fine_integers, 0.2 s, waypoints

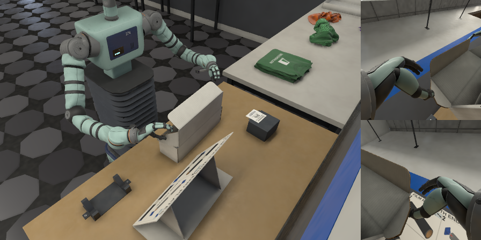R 621 -207 1006, 64 64 -43, 37 23 90, 55, tips 13 5 104, 18 73 105, 3 73 105. L 538 220 1007, 70 -57 -43, -34 27 -90, 55, tips 13 -6 104, 18 -73 106, 4 -73 105. Base. Camera 1113 -639 1705, -50 52 -69, 73 69 -1
62074,-20731,100637,10177,21581,14274,5494,1303,549,10434,1775,7286,10519,330,7322,10509,53815,21967,100656,-10137,21059,-13297,5483,1253,-563,10428,1764,-7325,10568,359,-7287,10535,0,0,0

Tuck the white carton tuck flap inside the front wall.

62074,-20731,100637,10252,21556,14357,5395,1281,538,10435,1773,7303,10519,332,7338,10512,58614,21549,100456,-11604,20353,-13588,5524,1287,-531,10382,1763,-7341,10568,359,-7302,10538,-16,-35,4
